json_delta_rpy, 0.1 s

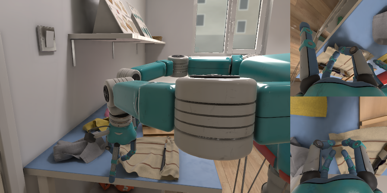R 566 -72 43, 4 1 -100, -66 75 -2, 26, tips 0 -20 123, 19 0 123, 0 19 123, -20 0 123. L 541 128 52, 6 -20 -98, 100 -6 7, 0, tips 0 8 122, 84 0 118, 0 -4 120, -75 0 122. Base. Camera 405 646 371, 12 -96 -24, -99 -13 0

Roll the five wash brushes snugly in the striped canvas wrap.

{"right": {"position": {"x": 1.6, "y": -0.2, "z": -2.3}, "rotation": {"roll": 0.0, "pitch": 0.2, "yaw": 0.0}, "grip": 0.28, "thumb": {"thumb_x": 0.0, "thumb_y": -1.6, "thumb_z": 0.0}, "index": {"index_x": 1.9, "index_y": 0.0, "index_z": 0.0}, "middle": {"middle_x": 0.0, "middle_y": 1.9, "middle_z": 0.0}, "ring": {"ring_x": -1.9, "ring_y": 0.0, "ring_z": 0.0}}}
